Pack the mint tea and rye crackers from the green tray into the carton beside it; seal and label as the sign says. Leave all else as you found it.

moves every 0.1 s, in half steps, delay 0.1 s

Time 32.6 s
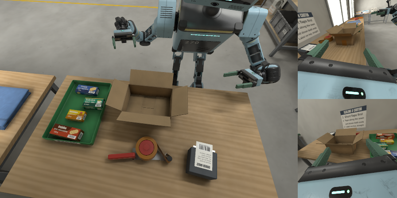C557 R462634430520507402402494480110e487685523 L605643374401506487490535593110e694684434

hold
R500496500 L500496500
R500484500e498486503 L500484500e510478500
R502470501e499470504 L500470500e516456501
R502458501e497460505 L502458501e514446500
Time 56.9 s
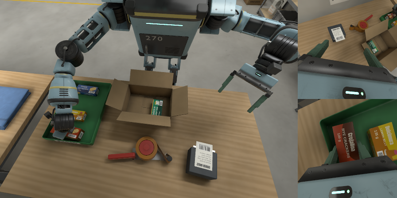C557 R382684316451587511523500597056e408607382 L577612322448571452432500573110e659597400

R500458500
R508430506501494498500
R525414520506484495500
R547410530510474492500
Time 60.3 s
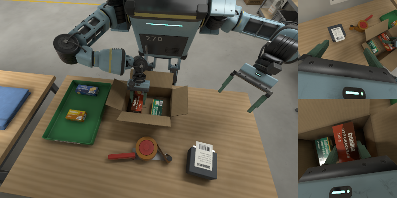C557 R484671352493587451401500513056e414600376 L577612322448571452432500573110e659597400

R502558501e507532500
R500540503e507520500
R500518500498500499500e502508501
R500506500
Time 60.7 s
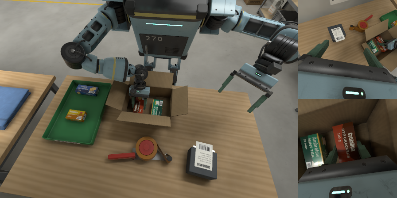C557 R484683352493587450401500513056e416605376 L577612322448571452432500573110e659597400

hold
hold
R500502500500500500518
hold
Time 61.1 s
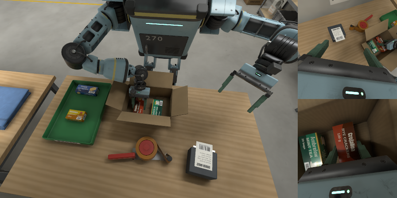C557 R484683352494586450401500513062e416605376 L577612322448571452432500573110e659597400

hold
hold
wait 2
R500488500
R500466500
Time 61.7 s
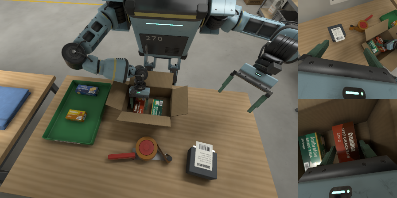C557 R484683352494586450401500513074e416605376 L577612322448571452432500573110e659597400

R500440500
R500420500
R500406500
R500400500
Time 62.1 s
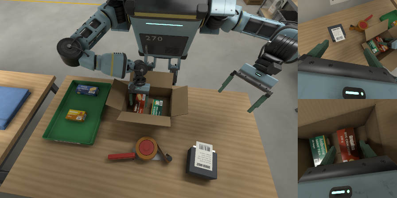C557 R484668352494586450401500513074e413595376 L577612322448571452432500573110e659597400

R500402500
R500406497e493434507
R498424499
R500444500
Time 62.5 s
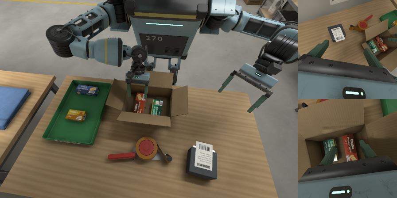C557 R483648351494586450401500513074e411582378 L577612322448571452432500573110e659597400

R500470500
R501488498
hold
R500500500
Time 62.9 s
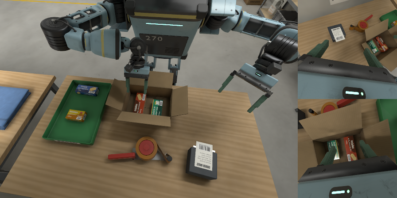C557 R484642352494586450401500513074e411580378 L577612322448571452432500573110e659597400

hold
B496501496
B486504484
B473508467
